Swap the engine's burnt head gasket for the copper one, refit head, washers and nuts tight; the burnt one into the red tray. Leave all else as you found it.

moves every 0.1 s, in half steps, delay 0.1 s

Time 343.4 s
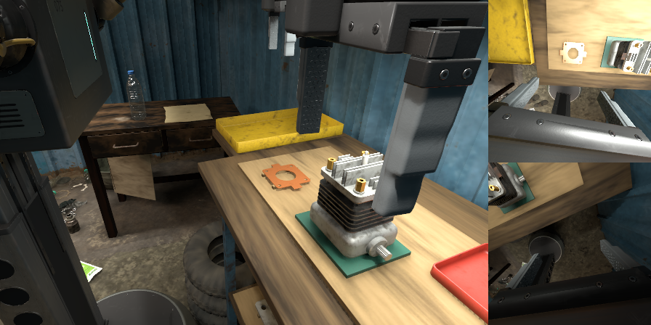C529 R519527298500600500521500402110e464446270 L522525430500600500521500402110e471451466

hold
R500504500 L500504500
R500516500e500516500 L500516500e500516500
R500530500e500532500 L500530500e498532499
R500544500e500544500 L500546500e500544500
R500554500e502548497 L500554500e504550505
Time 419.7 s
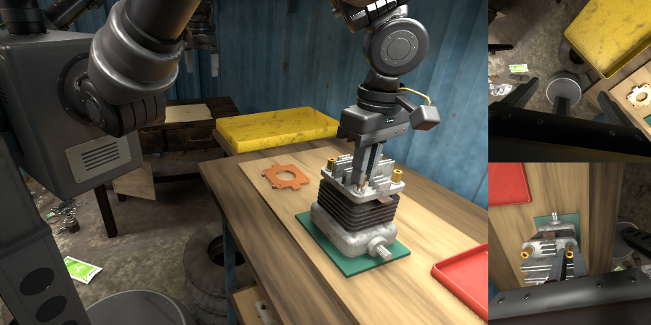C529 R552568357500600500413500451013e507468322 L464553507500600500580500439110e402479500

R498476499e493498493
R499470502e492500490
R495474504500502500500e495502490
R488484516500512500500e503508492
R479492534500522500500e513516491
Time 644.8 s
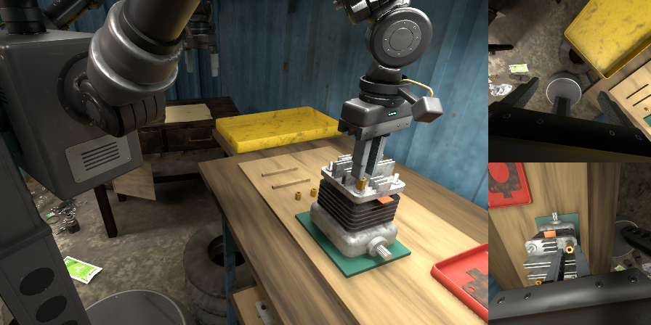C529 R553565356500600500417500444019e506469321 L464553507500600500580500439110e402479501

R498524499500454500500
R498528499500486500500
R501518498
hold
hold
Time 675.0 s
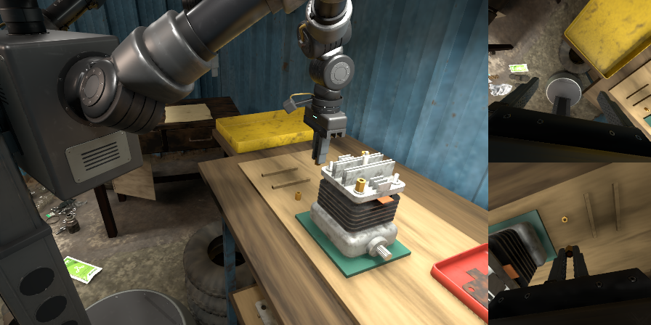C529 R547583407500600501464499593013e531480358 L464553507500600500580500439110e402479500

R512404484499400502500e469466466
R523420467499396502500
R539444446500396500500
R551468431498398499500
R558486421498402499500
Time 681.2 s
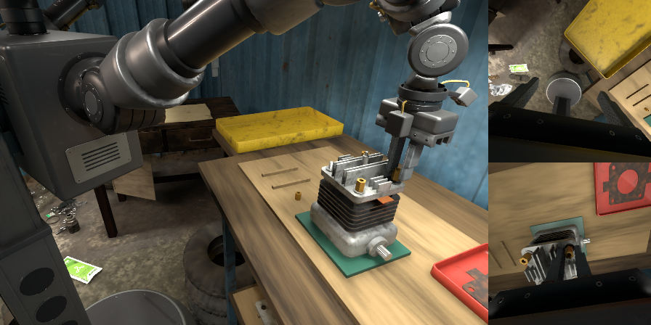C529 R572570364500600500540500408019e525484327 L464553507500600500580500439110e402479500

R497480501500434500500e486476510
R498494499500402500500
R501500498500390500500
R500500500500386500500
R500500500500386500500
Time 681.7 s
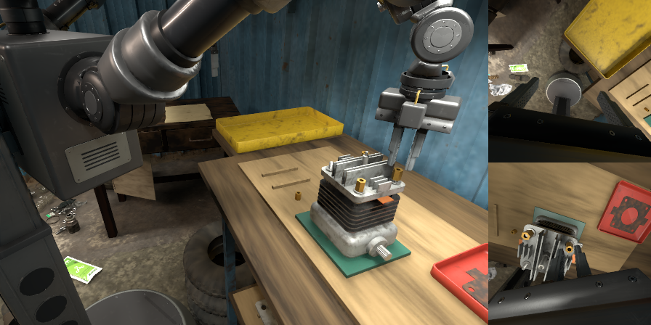C529 R572565364500600500585500447019e522478329 L464553507500600500580500439110e402479500

R500498500500386500500
R500498500500386500500
R499500502500388500500e488474523
R498500499500388500500
R498500499500388500500
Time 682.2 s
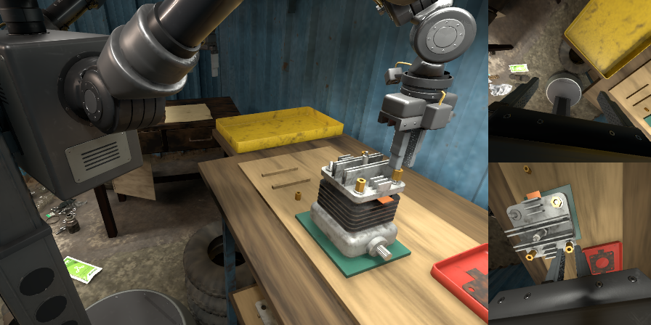C529 R572565364500600500590500544019e519473334 L464553507500600500580500439110e402479500

R500500500500390500500
R500498500500388500500e496494507
R500498500501388498500e498498499
R500500500501388498500e499500497
R500500500500388500500e501502498
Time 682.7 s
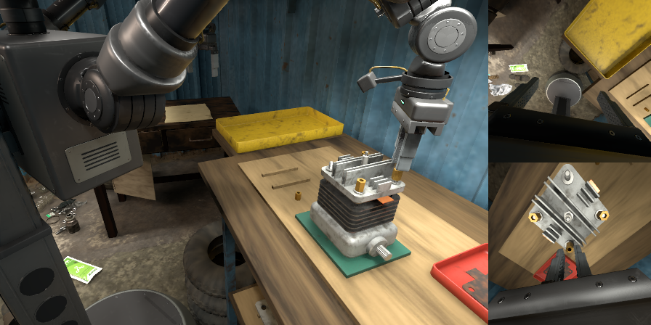C529 R572565364500600500511500599019e518469338 L464553507500600500580500439110e402479500

R497500501500386500500
R499500502500386500500e500500500
R500498500500388500500e500500500
R500500500500388500500e502504497
R501500498500388500500e501502498
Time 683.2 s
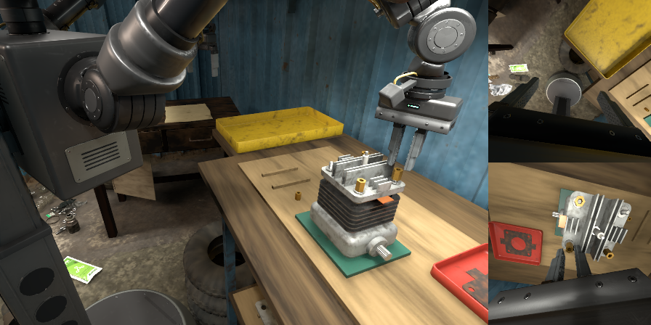C529 R572565364500600500422500562019e518469338 L464553507500600500580500439110e402479500

R498500499500388500500e501502498
R500498500500388500500e499498502
R499498502500388500500e499498502
R499500502500386500500
R498500499500388500500
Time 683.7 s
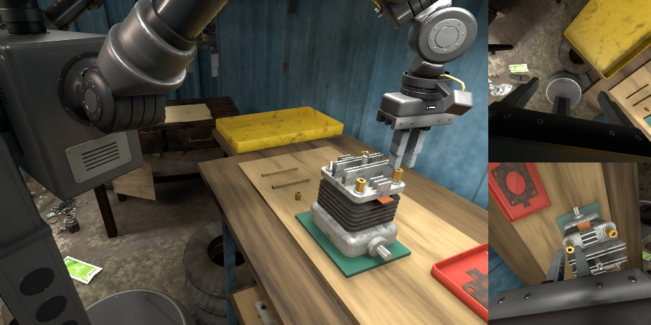C529 R572565364500600500405500468019e517469338 L464553507500600500580500439110e402479500

R498508499500410500500
R500524500500454500500
R500530500
R501518498500500500500
hold
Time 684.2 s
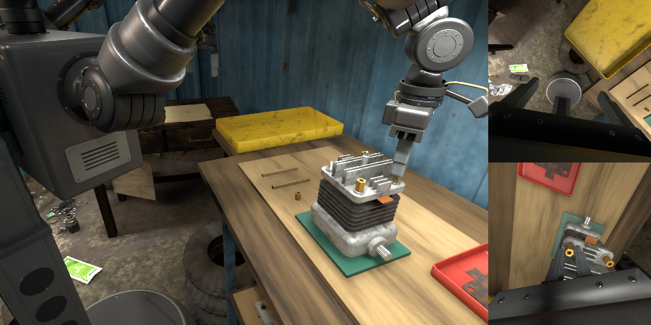C529 R572569364500600500441500420019e518469341 L464553507500600500580500439110e402479500

hold
R497498501500500500481
hold
hold
hold
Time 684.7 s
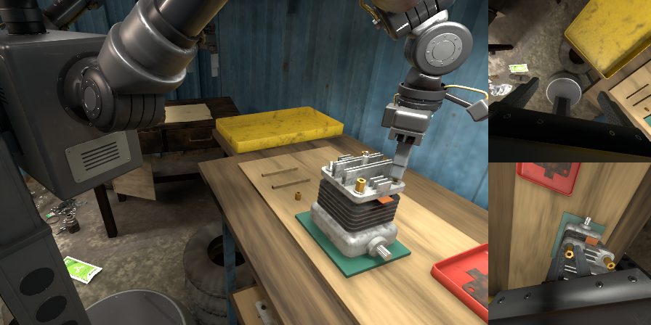C529 R572569364500600500441500419014e518469341 L464553507500600500580500439110e402479500

R500500500
hold
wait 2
R500500500500544500500
R500500500500590500500
R501500498500610500500
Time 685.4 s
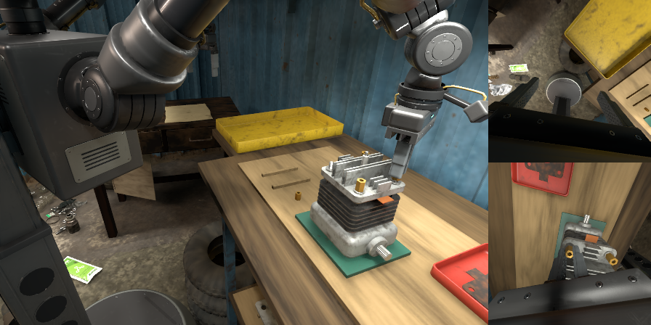C529 R572569364500600500426500433013e518469340 L464553507500600500580500439110e402479500

R501500498500612500500
R500500500500614500500
R500500500500612500500
R500500500500612500500
R500500500500614500500
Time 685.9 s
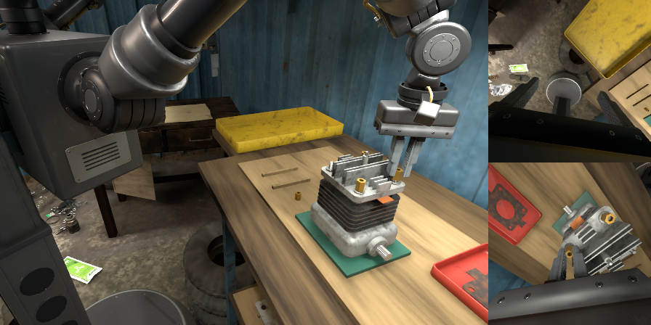C529 R572569364500600500404500527013e520474334 L464553507500600500580500439110e402479500

R500500500500612500500
R500500500500614500500
R500500500500612500500
R500500500500612500500
R500500500500612500500
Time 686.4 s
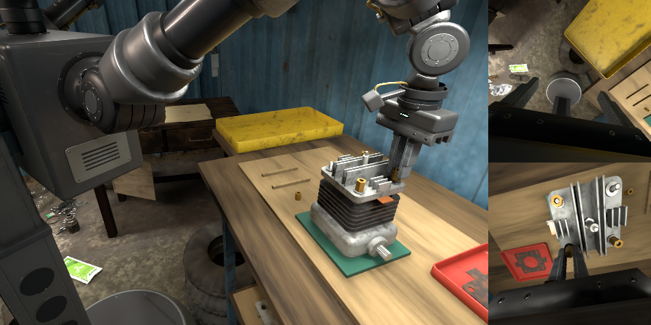C529 R572570364500600500471500596013e523480329 L464553507500600500580500439110e402479500

R500500500500612500500
R500500500500612500500e504510493
R500500500500612500500
R500500500500614500500e500500500
R500500500500614500500e497498501
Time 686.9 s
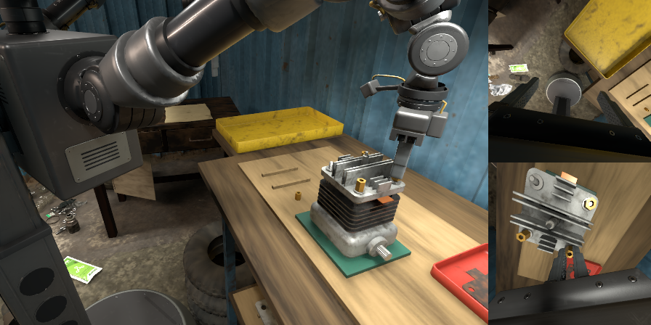C529 R572570364500600500565500576013e525484327 L464553507500600500580500439110e402479501

R500500500500614500500e498494503
R500500500500612500500e499498502
R500500500500612500500e501502498
R500500500500612500500e500500500
R500500500500614500500
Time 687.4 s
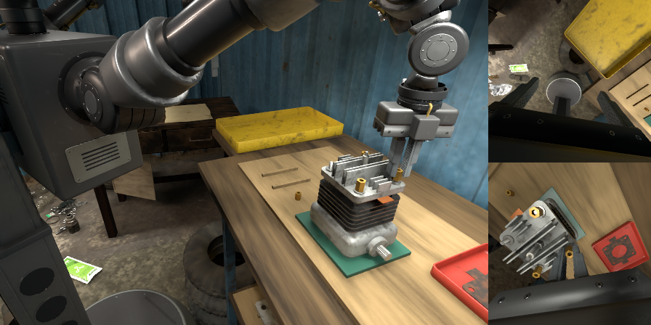C529 R572570364500600500599500486013e524484327 L464553507500600500580500439110e402479500

R500500500500614500500e499498502
R500500500500614500500
R500500500500606500510e500500500
R500500500500570500506
R500500500500528500500
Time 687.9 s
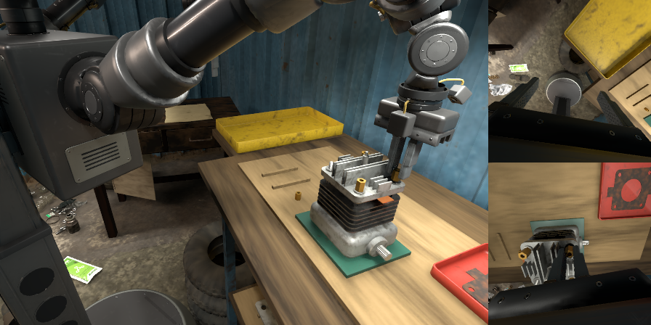C529 R572570364500600500545500411021e525485327 L464553507500600500580500439110e402479500

hold
R499498502
R500482500
R500468500500492500500
R500472500500456500500
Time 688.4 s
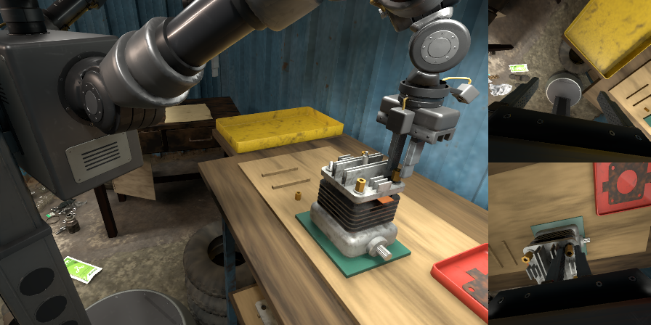C529 R572568364500600500540500409019e524484327 L464553507500600500580500439110e402479500

R497488501500414500500
R498498499500392500500e486474515
R500500500500388500500
R500500500500388500500
R500500500500388500500
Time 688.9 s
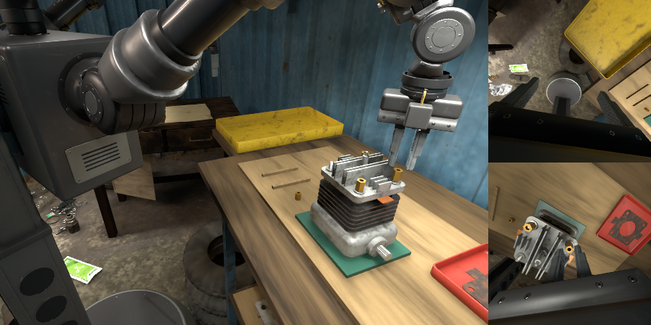C529 R572565364500600500594500466019e521478330 L464553507500600500580500439110e402479500

R498500499500388500500
R500500500500388500500
R500500500500388500500
R500498500501388498500
R498498499501386498500
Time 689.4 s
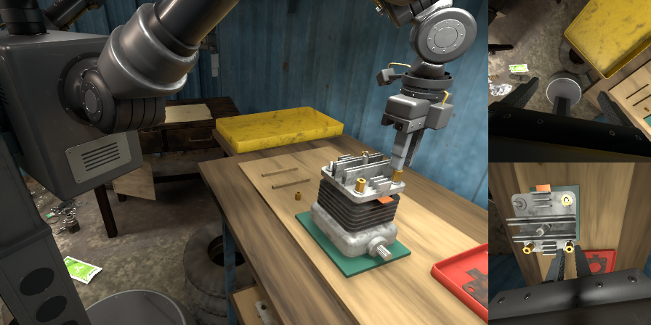C529 R572565364500600500579500561019e519473335 L464553507500600500580500439110e402479500

R498498499500388500500e494486513
R500500500500388500500e497492508
R502500501500388500500e500498500
R500500500500388500500
R500500500500388500500e498500499
